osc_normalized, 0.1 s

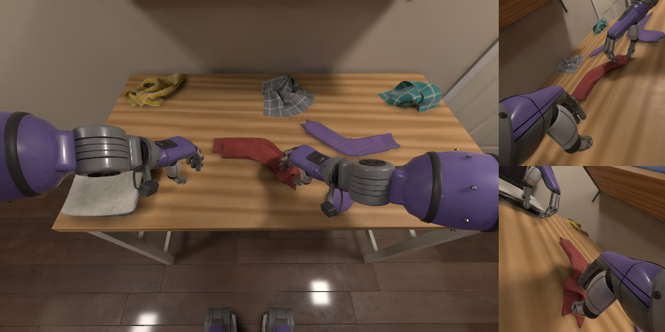R 440 -114 824, 21 15 -97, 77 58 26, 31, tips 15 24 125, 21 70 125, 4 70 125, -12 71 122. L 419 150 862, 1 -1 -100, -82 57 -1, 32, tips 15 -23 124, 21 -70 125, 4 -70 125, -13 -70 121. Base. Head 0 57. Camera 154 0 1307, 54 0 -84, 0 -100 0

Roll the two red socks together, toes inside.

[0.000, 0.000, 0.000, 0.000, 0.000, 0.000, 0.35, 0.000, 0.000, 0.000, 0.000, 0.000, 0.000, 0.000, 0.000, 0.000, 0.000, 0.000, 0.000, 0.000, 0.000, 0.000, 0.000, 0.000, 0.000, 0.34, 0.000, 0.000, 0.000, 0.000, 0.000, 0.000, 0.000, 0.000, 0.000, 0.000, 0.000, 0.000, 0.000, 0.000, 0.000, 0.000, 0.000]
